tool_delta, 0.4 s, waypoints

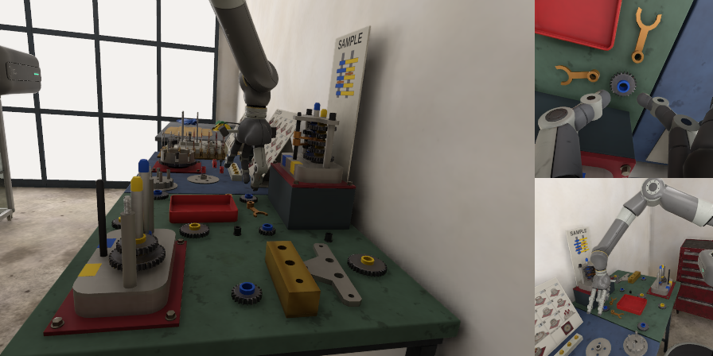R -30 232 882, -1 100 3, -42 -3 91, 39, tips 0 -33 176, 30 125 157, 0 30 178, -30 125 157. Base. Camera 300, 2 25 97, 100 -8 0

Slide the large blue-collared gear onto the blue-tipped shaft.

R502500533500500500501t500499499i500500500m500500500r500499500
